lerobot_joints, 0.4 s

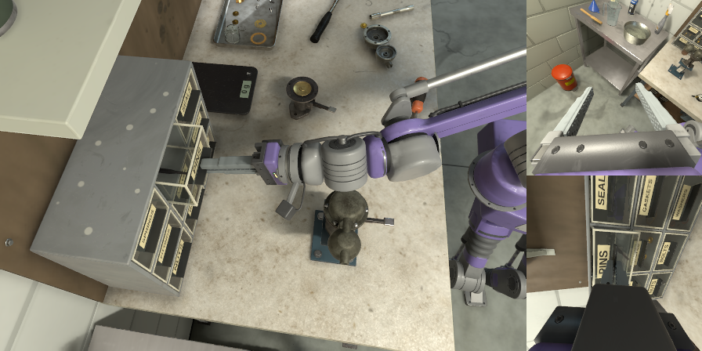R joints 70 12 107 -48 23 149, 140 -853 253, 0 -96 -26, 0 26 -96, 4. L joints 10 -22 67 53 68 116, 362 62 355, 42 -67 -62, -70 -67 24, 80. Torso joints 286. Camera 434 -681 836, -44 -11 -89, -15 99 -5
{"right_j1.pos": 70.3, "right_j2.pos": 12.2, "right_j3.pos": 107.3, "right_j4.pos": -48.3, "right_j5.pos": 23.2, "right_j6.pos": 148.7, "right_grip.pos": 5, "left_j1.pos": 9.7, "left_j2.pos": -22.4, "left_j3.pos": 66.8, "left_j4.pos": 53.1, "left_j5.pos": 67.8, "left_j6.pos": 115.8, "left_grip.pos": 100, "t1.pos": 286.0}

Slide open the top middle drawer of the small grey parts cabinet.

{"right_j1.pos": 67.9, "right_j2.pos": 4.1, "right_j3.pos": 108.1, "right_j4.pos": -50.4, "right_j5.pos": 25.2, "right_j6.pos": 151.3, "right_grip.pos": 0, "left_j1.pos": 9.8, "left_j2.pos": -22.4, "left_j3.pos": 66.8, "left_j4.pos": 53.2, "left_j5.pos": 67.9, "left_j6.pos": 115.7, "left_grip.pos": 100, "t1.pos": 286.0}
